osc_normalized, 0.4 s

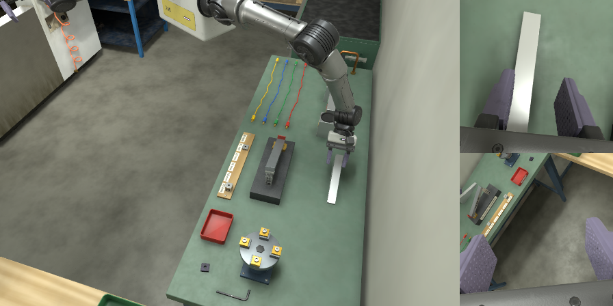R 593 -12 600, 5 79 -61, 94 -24 -25, 94. L -6 752 103, 49 27 -83, 49 -87 0, 44. Base. Camera 849 1121 1026, -47 -51 -72, -73 68 -1

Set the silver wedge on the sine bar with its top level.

[0.000, 0.000, 0.000, 0.000, 0.000, 0.000, -1.00, -0.036, 0.046, -0.061, -0.007, 0.006, 0.003, 0.07, 0.000, 0.000, 0.000]
